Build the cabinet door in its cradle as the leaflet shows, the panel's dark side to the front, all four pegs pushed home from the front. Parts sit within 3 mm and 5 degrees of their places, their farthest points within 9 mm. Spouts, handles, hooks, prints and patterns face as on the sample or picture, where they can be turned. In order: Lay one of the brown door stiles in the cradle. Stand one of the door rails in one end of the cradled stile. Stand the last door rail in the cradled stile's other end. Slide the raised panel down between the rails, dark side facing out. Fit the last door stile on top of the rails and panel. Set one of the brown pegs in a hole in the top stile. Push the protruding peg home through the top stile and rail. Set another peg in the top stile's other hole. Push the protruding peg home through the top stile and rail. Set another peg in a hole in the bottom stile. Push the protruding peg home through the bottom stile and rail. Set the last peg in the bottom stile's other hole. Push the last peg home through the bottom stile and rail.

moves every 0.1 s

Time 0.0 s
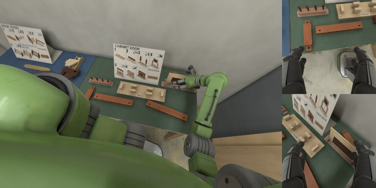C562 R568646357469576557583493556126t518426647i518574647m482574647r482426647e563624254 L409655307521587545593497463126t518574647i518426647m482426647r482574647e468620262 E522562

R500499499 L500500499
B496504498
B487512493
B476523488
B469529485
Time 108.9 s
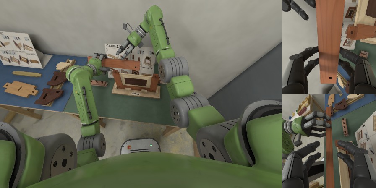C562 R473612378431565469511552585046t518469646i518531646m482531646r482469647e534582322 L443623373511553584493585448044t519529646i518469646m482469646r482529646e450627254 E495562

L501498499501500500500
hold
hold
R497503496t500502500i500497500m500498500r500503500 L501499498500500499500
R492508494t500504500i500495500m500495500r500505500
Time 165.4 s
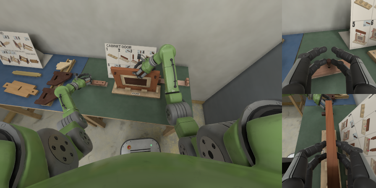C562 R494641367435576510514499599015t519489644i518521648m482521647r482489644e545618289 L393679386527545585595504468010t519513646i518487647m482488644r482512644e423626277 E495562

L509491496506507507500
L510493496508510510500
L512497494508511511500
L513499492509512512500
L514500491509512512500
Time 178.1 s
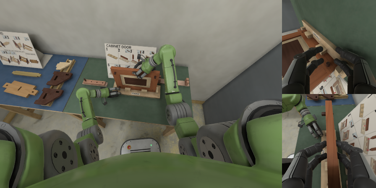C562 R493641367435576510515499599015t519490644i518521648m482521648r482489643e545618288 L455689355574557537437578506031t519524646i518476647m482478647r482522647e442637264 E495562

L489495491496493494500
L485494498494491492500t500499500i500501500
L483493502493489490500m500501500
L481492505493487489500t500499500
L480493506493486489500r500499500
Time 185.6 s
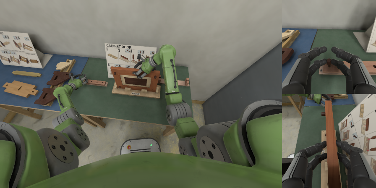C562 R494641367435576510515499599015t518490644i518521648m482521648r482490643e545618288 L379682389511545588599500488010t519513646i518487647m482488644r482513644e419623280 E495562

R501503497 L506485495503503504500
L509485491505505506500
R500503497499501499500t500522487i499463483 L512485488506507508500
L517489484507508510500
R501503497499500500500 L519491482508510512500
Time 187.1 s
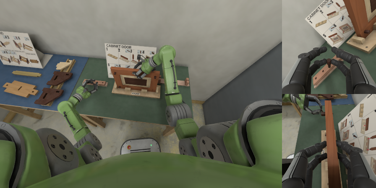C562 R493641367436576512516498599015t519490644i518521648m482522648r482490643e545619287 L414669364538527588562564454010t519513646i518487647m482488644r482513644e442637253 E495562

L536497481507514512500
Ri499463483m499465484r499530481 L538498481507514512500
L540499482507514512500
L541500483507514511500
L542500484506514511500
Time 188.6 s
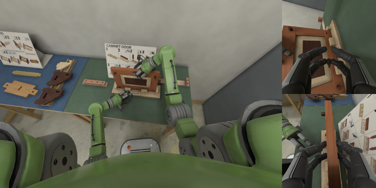C562 R493641367436576512516498599015t519490644i518521648m482522648r482490643e545619288 L481674341573538557476592470010t519513646i518487647m482488644r482513644e454638232 E495562

L550514493508513512500
L549515496508512512500
L548516497508511512500
L548517498508511513500
L546517500508511513500
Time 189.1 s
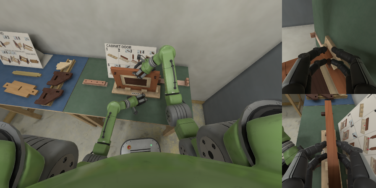C562 R493641367436576512516498599015t519490644i518521648m482521648r482490643e545618288 L510684339575548546448585494010t519513646i518487647m482488644r482513644e451639235 E495562

L540516503506509511500
L532513506505506508500
L522509507504504506500
L513505506502503504500
L506502504
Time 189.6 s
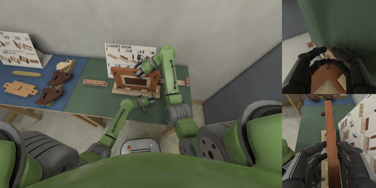C562 R493641367436576512516498599015t519490644i518521648m482521648r482490643e545618287 L525690341572555542437577507010t519513646i518487647m482488644r482513644e453640245 E495562

L502500503
hold
Ri499463482m499465484r499530481
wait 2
Ri499463482m499465484r499530481
Ri499463482m499465484r499530481
Ri499463482m499465484r499530481 L499500499
Ri499463482m499465484r499529481 L498500499
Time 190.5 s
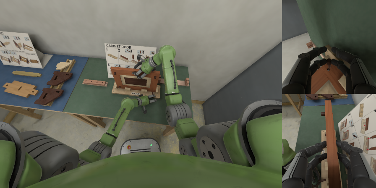C562 R493641367436576512516498599015t519490644i518521648m482521648r482490643e545619287 L526691342572556541436577508010t519513646i518487647m482488644r482513644e453639246 E495562

Ri499463482m499465484r499529481
Ri499463482m499465484r499530481
Ri499463482m499465484r499529481
Ri499463482m499465484r499529481 L500500500500501500500
Ri499463482m499465484r499529481 L498498504499506501500
Ri499463482m499465484r499529481 L496495508498511501500
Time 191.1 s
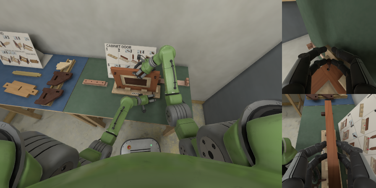C562 R493641367436576512516498599015t519490644i518521648m482522648r482490643e545619288 L525690343574556537436576511010t519513646i518487647m482488644r482513644e454639248 E495562

Ri499463482m499465484r499529481 L497495509498509500500
Ri499463482m499465484r499529481 L499498507499504500500
Ri499463482m499465484r499529481 L500499506
Ri499463482m499465484r499529481 L501499505
Rt501522487i499463482m499465484r499529481 L501499507
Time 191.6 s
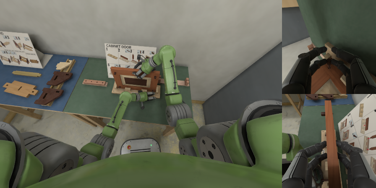C562 R493641367436576512516498599015t519490644i518521648m482522648r482490643e545619287 L525689347576557531437577513010t519513646i518487647m482488644r482513644e456639254 E495562

Ri499463482m499465484r499529481 L501499508
Rt500522487i499463482m499465484r499529481
Ri499463482m499464484r499529481
Ri499463482m499465484r499529481 L500499501
Ri499463482m499465484r499529481
Ri499463482m499464484r499529481 Lm500493500r500507500
Ri499463482m499464484r499529481 Lm500494499r500506499
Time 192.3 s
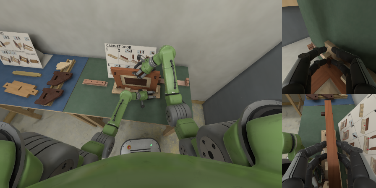C562 R493641367436576512516498599015t519490644i518521648m482522648r482490643e545619288 L525689349576557531437577513010t519513646i518487647m482487644r482512644e456638257 E495562

Ri499463482m499465484r499529481
Ri499463482m499465484r499529481 Lm500495501r500505501
Ri499463482m499465484r499529481 Lm500498502r500502502
Ri499463482m499465484r499529481 Lm500501502r500499502
Ri499463482m499465484r499529481 Lm500502502r500498502
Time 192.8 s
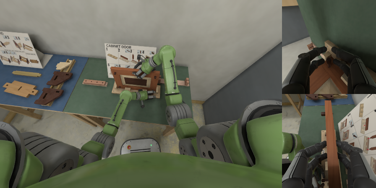C562 R493641367436576512516498599015t519490644i518521648m482522648r482490643e545619287 L525689349576557531437577513010t519513646i518487647m482481645r482519645e456638257 E495562

Ri499463482m499465484r499529481
Ri499463482m499465484r499529481 L500500499
Ri499463482m499465484r499529481 Lm500500501
Ri499463482m499465484r499529481
Ri499463482m499465484r499529482
Ri499463482m499465484r499529482
Ri499463482m499465484r499529482 L500499498
Ri499463482m499465483r499529481 L499499493
Ri499463482m499465484r499529482 L498500487
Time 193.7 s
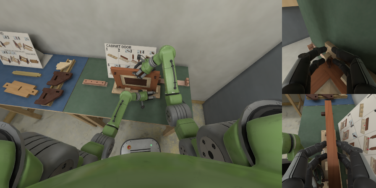C562 R493641367436576512516498599015t519490644i518521648m482521648r482490643e545619287 L525689347576557531437577513010t519513646i518487647m482482647r482518646e456638255 E495562

Ri499463482m499465484r499529482 L498500485500499500500
Ri499463482m499465484r499529482 L498499487499497500500
Ri499463482m499464484r499529482 L498498493499495500500
Ri499463482m499464484r499529482 L499498499499495500500
Ri499463482m499464484r499529482
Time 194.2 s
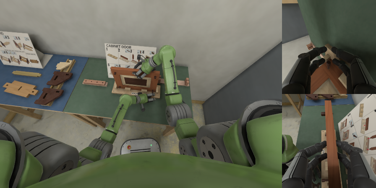C562 R493641367436576512516498599015t519490644i518521648m482521648r482490643e545619288 L524689344574558535436577508010t519513646i518487647m482482647r482518646e454639249 E495562

Ri499463482m499464484r499529482
Ri499463482m499464484r499529482
Ri499463482m499465484r499529482
Ri499463482m499465484r499529482 Lt500498500i500503500m500503500r500498500
Ri499463482m499464484r499529482 Lt500496500i500505500m500505500r500496500
Ri499463482m499464484r499529482 Li500505500m500505500
Ri499463482m499464484r499529482 Lt500496501i500506500m500505500r500496501
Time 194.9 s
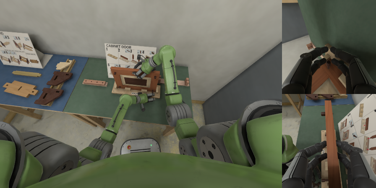C562 R493641367436576512516498599015t519490644i518521648m482521648r482490643e545619287 L524689344574558535436577508002t519510646i518491647m482486647r482514646e454639249 E495562

Ri499463482m499464484r499529482 Lt500496501i500505500m500505500r500496501
Ri499463482m499464484r499529482 Lt500495500m500505500r500495500
Ri499463482m499464484r499529482 Lm500506500r500494500
Ri499463482m499464484r499529482 Lm500506500r500494500
Ri499463482m499464484r499529482 Li500503499r500494500
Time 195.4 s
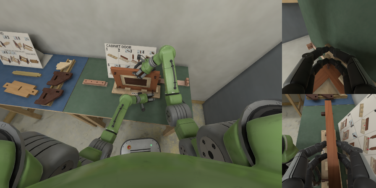C562 R493641367436576512516498599015t519490644i518521648m482521648r482490643e545619287 L524689344574558535436577508000t519506647i518493648m482493647r482507647e454639249 E495562

Ri499463482m499464484r499529482 Lt500495498i500507497m500504498r500496498
Ri499463482m499464484r499529482 Li500508497m500505497r500496497
Ri499463482m499464484r499529482 Lt500495498i500507497
Ri499463482m499464484r499529482 Lt500495498i500508497m500505498r500495498
Ri499463482m499464484r499529482 L501500501r500495498
Ri499463482m499464484r499529482 L502500503
Ri499463482m499464483r499529482 L502499505i500507497
Ri499463482m499464483r499529482 L501499505
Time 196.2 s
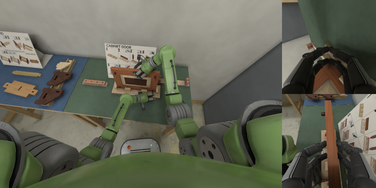C562 R493641367436576512516498599015t519490644i518521648m482522648r482490643e545619287 L525689345574558535436577508000t519506647i518494648m482494646r482507646e455639251 E495562

R500503499i499463482m499464483r499529482 L500498505
Ri499463482m499464483r499529482 L500497507m500504498
Ri499463482m499464483r499529482 L501496509
R500504500i499463482m499464483r499529482 L501496510r500496498
Ri499463482m499464483r499529482 L501496511t500496497
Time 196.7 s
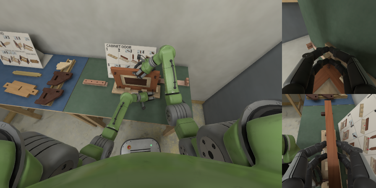C562 R493641368436576512516498599015t519490644i518521648m482522648r482490643e545618289 L525689347574558535436576508000t519506647i518494648m482494646r482506646e455639253 E495562

Ri499463482m499464483r499529482 L501497511i500506497
Ri499463482m499464483r499529482 L502497512
Ri499463482m499464483r499529482 L502497512t500496498
Ri499463482m499464483r499529482 L501497512
Ri499463482m499464483r499529482 L501497512
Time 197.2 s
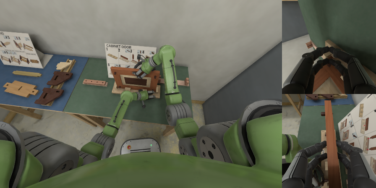C562 R493641368436576512516498599015t519490644i518521648m482521648r482490643e545618289 L525689350574558535436576508000t519506646i518494647m482494646r482507646e456638256 E495562

Ri499463482m499464483r499529482 L502497512
R500504500i499463482m499464483r499529482 L502497513i500505498
Ri499463482m499464483r499529482 L501496513t500497499
Ri499463482m499464483r499529482 L501496513t500497498
Ri499463482m499464483r499529482 L502496513
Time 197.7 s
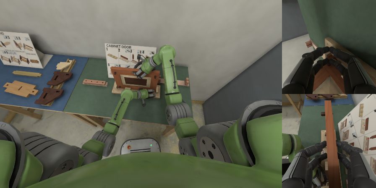C562 R493641368436576512516498599015t519490644i518521648m482521648r482490643e545618289 L525689353574558534436576508000t519507647i518494647m482494646r482507646e457638259 E495562

R500504500i499463482m499464483r499529482 L502495513
R500504501 L502494514
Li500504498
L502494514m500504499
hold
Li500504498
hold
R500504501 L502495510t500497499
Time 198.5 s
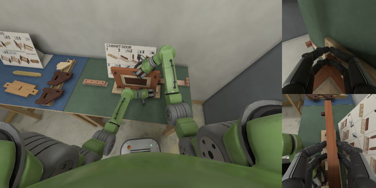C562 R493641368436576512516498599015t519490644i518521648m482522648r482490643e545618290 L525689354574559534436576508000t519507646i518494647m482494646r482507645e457638261 E495562

R500504500 L501495505
R500503499 L500496499
L498497492t500497498
R499503497 L496496484
L494494478t500498498i500503498
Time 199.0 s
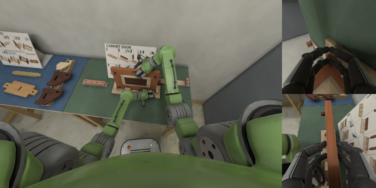C562 R493641367436576511516499599015t519490644i518521648m482521648r482490643e545618287 L524688349574558535436576508000t519507646i518494646m482494646r482507646e456638253 E495562

L490487477
L487478480t500498499
L484472483
R500503499 L484469486
L487472489
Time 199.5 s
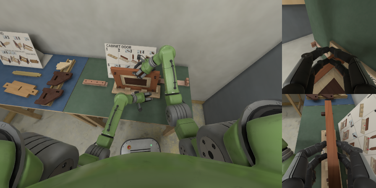C562 R493641367436576512516498599015t519490644i518521648m482521648r482490643e545619288 L518676339573558536436576508000t519507646i518494646m482494646r482507646e452638242 E495562

L490478492
L494486495
L496492497
hold
hold
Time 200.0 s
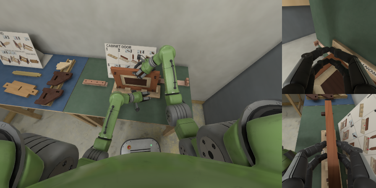C562 R493641367436576512516498599015t519490644i518521648m482521648r482490643e545618288 L514669337574558535436576508000t519507646i518494646m482494646r482507646e451637239 E495562

hold
R500499499500500500500
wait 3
R500499499500500500500
Lt500497499
hold
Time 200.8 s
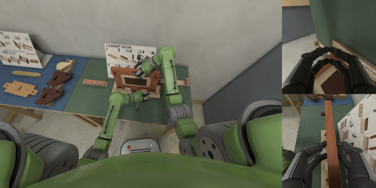C562 R493641367436576512516498599016t519489644i518522648m482522648r482489644e545619287 L514669337574558535436577508000t519507646i518494646m482494646r482507646e451637239 E495562

hold
Rt500516492i499472489m499474490r499521489 Lm500503498r500496498
Rt500505498i500491498m500492498r500507498
Rt500499500i500501500m500501500r500499500
Rt500499500i500501500m500501500 Lr500497499
Rt500499500i500501500m500501500r500499500
Rt500498500i500502500m500501500r500498500
Rt500492500i500505499m500505499r500493501
Rt500484501i500509498m500509498r500484501
Rt500484501r500483502
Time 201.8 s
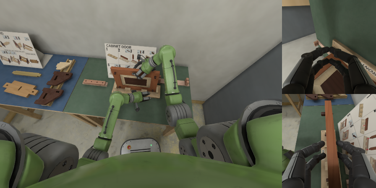C562 R493641367436576512516498599033t519479645i518528648m482528647r482481645e545618287 L515669337574558535436577508000t519507646i518494646m482494646r482507646e451637239 E495562

Rt500489502
Rm500502500r500493501
Rt500498501
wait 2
Ri500499500
Lt500498499
R499499499499500500500t499499500
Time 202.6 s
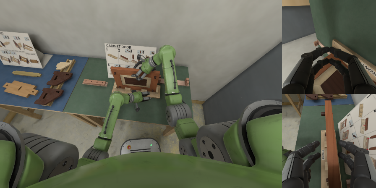C562 R493641367436576512516498599049t519468647i518533647m482533647r482468646e545618287 L515669337574558535436577508000t519507646i518494646m482494646r482507646e451637239 E495562

R499499499498499500500
Rt500499500
Lr500496499
hold
Rt500501500i500499500
Rt500505500i500495500m500495500r500504501
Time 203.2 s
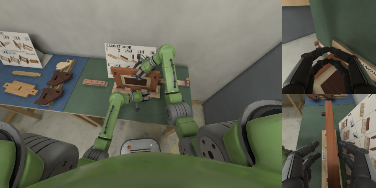C562 R493641367436576510515500599048t519468647i518532647m482533647r482468646e545618288 L515669337574558535436577508000t519507646i518494646m482494646r482507646e451637239 E495562

hold
R500500499t500505500i500495500m500495500r500505500
Rt500506500i500495500m500495500r500506500
Rt500506500i500495500m500495500r500506500
Rt500506500i500495500m500495500r500505500
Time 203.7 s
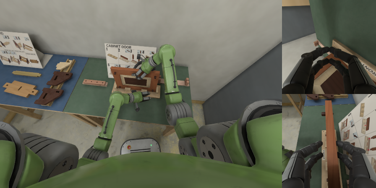C562 R493641367436576510515500599031t519477647i518524647m482525647r482476647e545618288 L515669337574558535436577508000t519507646i518494646m482494646r482507646e451637239 E495562

Rt500506500i500495500m500495500r500505500
Rt500506500i500495500m500495500r500506500
Rt500506500i500494500m500495500r500505500
Rt500505500i500494500m500495500r500506500
Rt500501500i500499500m500499500r500506500
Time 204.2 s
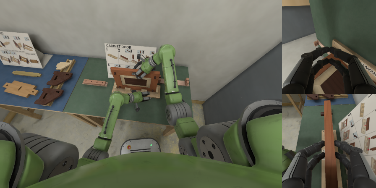C562 R493641367436576510515500599019t519484647i518519647m482520647r482483647e545618288 L514669337574558535436577508000t519507646i518494646m482494646r482507646e451637239 E495562

hold
Rt500503499i500496499m500497499r500502499
Rt500516493i500477490m500477491r500519491 Lr500497498
Rt500527486i500461479m500462480r500535480
Rt500533480i500454469m500454470r500543470
Rm500455471 Lr500497499
Ri500455470 Lt500497499
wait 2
R500501498
R500502498
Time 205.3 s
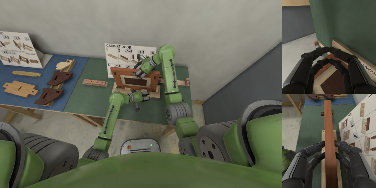C562 R493641367436576510515500599015t519486646i518518646m482518646r482487646e545618288 L515669337574558535436577508000t519507646i518494646m482494646r482507646e451637239 E495562

R500503499
hold
R500502500 Lt500498499
hold
R500502500
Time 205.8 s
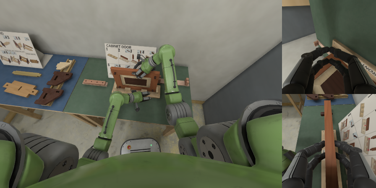C562 R493641368436576510515499599015t519486646i518518646m482518646r482487646e545618289 L514670337574558535436577508000t519507646i518494646m482494646r482507646e451637240 E495562

L500499499
hold
hold
R500499499 Lr500496499
hold
hold
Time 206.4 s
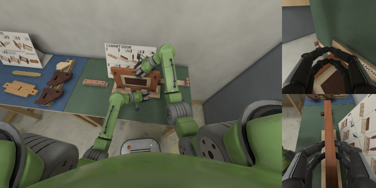C562 R493641368436576510515500599015t519486646i518518646m482518646r482487646e545618289 L515669337574558535436577508000t519507646i518494646m482494646r482507646e451637239 E495562

hold
Rt500527485i500460476m500460477r500537477
Rt500512495i500481493m500481493r500517493
Rt500499500i500500501m500500501r500500501
Rt500499500i500501500m500501500r500499500
Rt500499500i500501500m500501500r500499500
Rt500499499i500501499m500501499r500499499
Rt500496499i500503499m500503499r500496499
